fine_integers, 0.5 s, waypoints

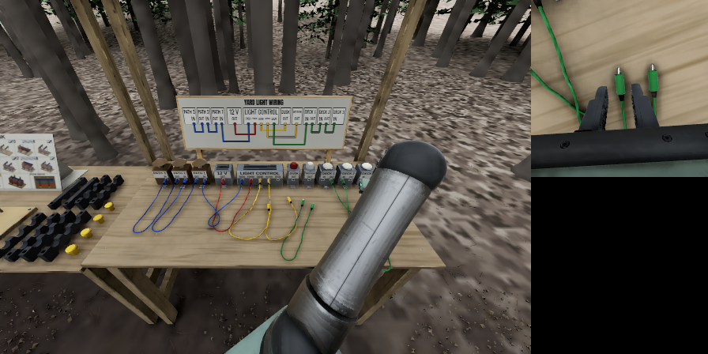R 259 -593 60, 18 -19 -96, -73 -68 0, 26. Head -33 39. Camera 5 104 665, 65 -42 -63, -54 -84 0
25927,-59254,5973,27606,-12049,3699,2639,-5720,6781

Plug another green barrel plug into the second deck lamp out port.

26082,-59357,1578,27735,-11817,3705,2639,-5743,6782
